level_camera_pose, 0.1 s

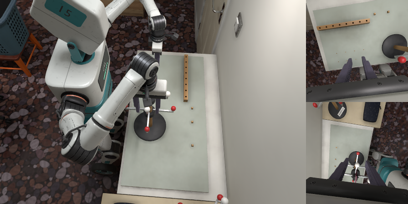R -23 775 414, 0 100 0, -100 0 8, 61. L 19 986 822, 0 100 0, -7 0 -100, 36. Base. Camera 1235, 0 87 50, 100 0 0
R494694353500600500400500508061 L505747456500600500493500400036 B500500500

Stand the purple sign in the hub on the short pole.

done
